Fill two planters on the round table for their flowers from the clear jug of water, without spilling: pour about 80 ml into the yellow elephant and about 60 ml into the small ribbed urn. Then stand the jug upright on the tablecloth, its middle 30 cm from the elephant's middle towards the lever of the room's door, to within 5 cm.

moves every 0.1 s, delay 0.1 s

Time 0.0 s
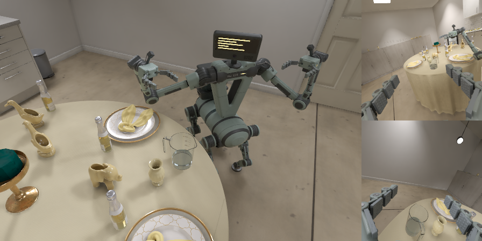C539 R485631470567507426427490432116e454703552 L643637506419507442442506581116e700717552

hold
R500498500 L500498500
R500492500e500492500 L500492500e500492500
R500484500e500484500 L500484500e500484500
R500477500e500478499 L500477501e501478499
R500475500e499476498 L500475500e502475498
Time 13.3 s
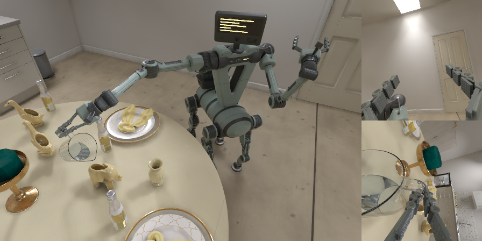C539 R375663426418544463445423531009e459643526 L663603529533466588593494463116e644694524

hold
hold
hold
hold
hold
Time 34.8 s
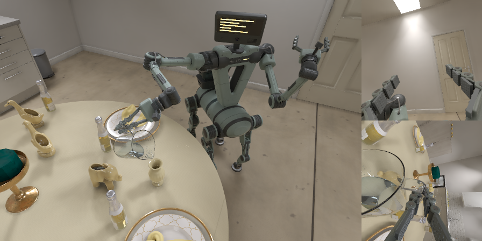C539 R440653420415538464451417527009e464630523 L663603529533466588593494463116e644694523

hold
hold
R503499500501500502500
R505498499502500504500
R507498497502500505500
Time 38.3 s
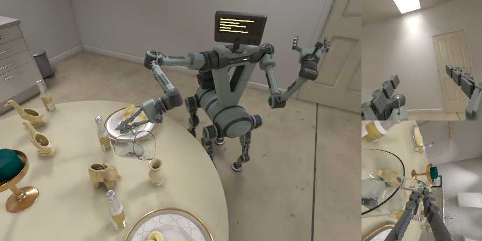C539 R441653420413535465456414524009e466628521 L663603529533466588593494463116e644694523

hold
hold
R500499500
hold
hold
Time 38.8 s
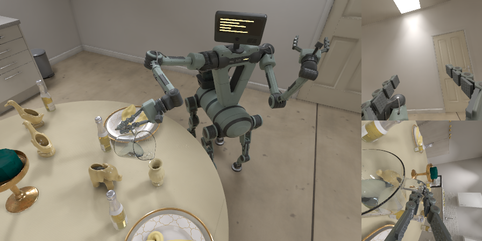C539 R441653420413535465456414524009e466628521 L663603529533466588593494463116e644694523

hold
hold
hold
hold
hold
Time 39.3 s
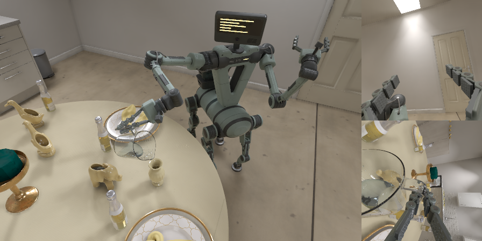C539 R441653420413535465456414524009e466628521 L663603529533466588593494463116e644694523

hold
hold
hold
hold
hold
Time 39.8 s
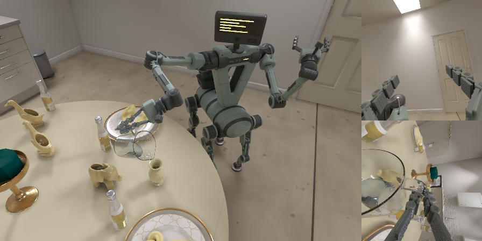C539 R441653420413535465456414524009e466628521 L663603529533466588593494463116e644694523

hold
hold
hold
hold
hold
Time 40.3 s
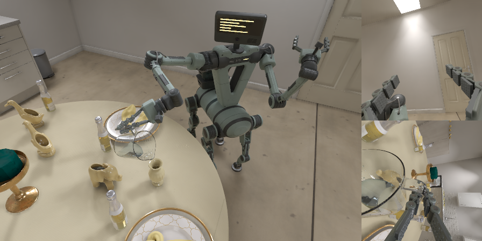C539 R441653420413535465456414524009e466628521 L663603529533466588593494463116e644694523

hold
hold
hold
hold
hold
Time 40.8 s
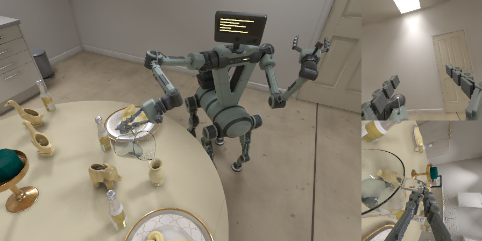C539 R441653420413535465456414524009e466628521 L663603529533466588593494463116e644694523

hold
hold
hold
hold
hold
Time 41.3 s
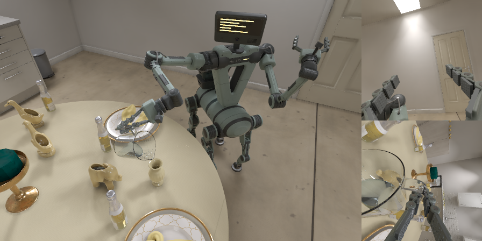C539 R441653420413535465456414524009e466628521 L663603529533466588593494463116e644694523

hold
hold
hold
hold
hold
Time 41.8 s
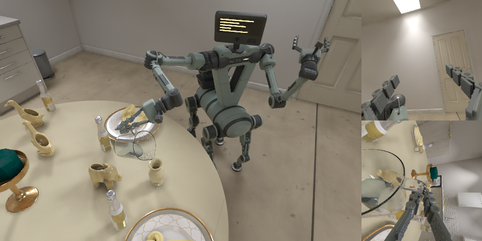C539 R441653420413535465456414524009e466628521 L663603529533466588593494463116e644694523

hold
hold
hold
hold
R501501504498500497500
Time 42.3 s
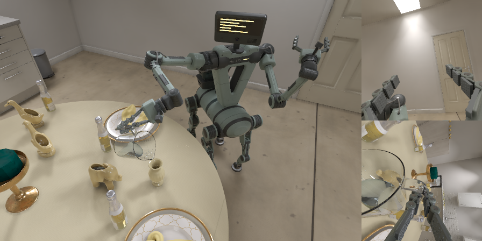C539 R441653420413535465456414524009e466628521 L663603529533466588593494463116e644694523

R502503509497501495500
R503505513496501493500
R504507515495501492500
R504509518494502490500
R506511520493502488500
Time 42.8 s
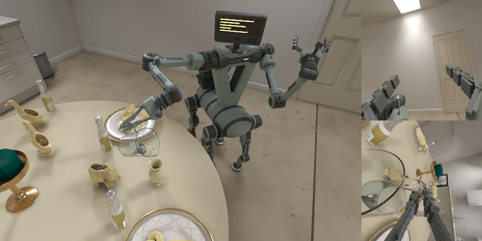C539 R443656427418544463445423532009e460636528 L663603529533466588593494463116e644694523

R508514522492502486500
R509517522491503486500
R510519522491503485500
R511520522491502485500
R512520521491502485500e496540517
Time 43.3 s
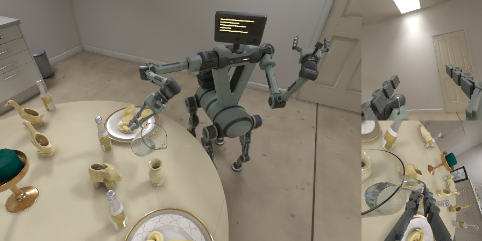C539 R449666439431557456428448546009e454657538 L663603529533466588593494463116e644694523

R513522520491502485500
R514525518491501485500
R514526516491501485500
R514529515491501485500
R514530514491500485500
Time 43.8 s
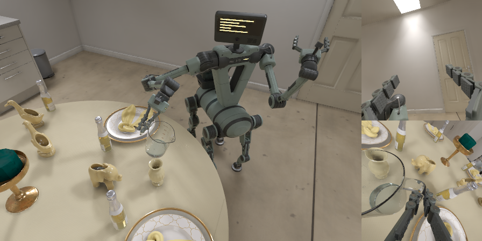C539 R457680449447566446419478554009e456681548 L663603529533466588593494463116e644694523

R512532511491499486500
R510533509492498487500
R507529506494498490500
R504522504497498493500
R502515502498499496500
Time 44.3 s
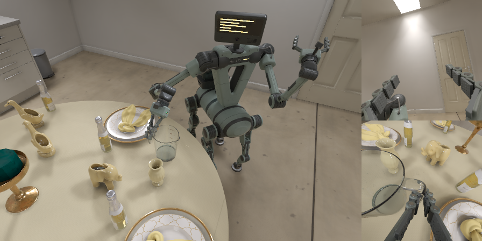C539 R461696453462567436415502552009e464701561 L663603529533466588593494463116e644694523

R501510501
R501506500
R500504500
hold
hold
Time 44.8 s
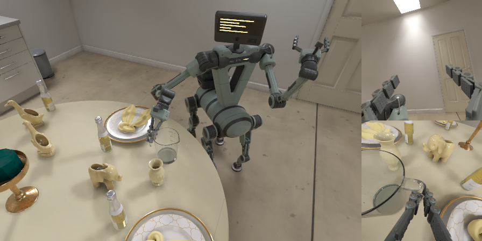C539 R461700453463567435415504552009e466703563 L663603529533466588593494463116e644694523

hold
hold
hold
R500501500
hold
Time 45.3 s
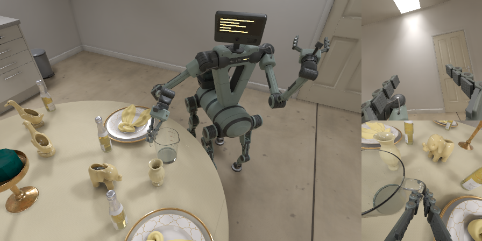C539 R461700453463567435415504552009e466703563 L663603529533466588593494463116e644694523

hold
R500501500501500500524
hold
hold
R500501500500500500500
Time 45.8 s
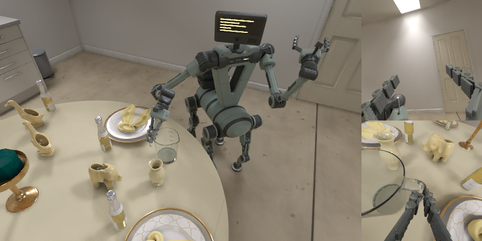C539 R461700453463567436415504552009e465703563 L663603529533466588593494463116e644694523

hold
hold
hold
hold
R501499500
